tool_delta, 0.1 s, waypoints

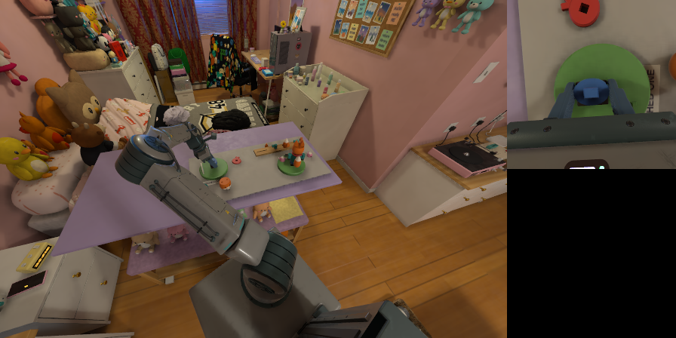R -209 627 633, 34 93 13, 36 0 -93, 45. Camera 680, 0 73 68, 100 0 0

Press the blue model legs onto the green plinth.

R498499506500499500486
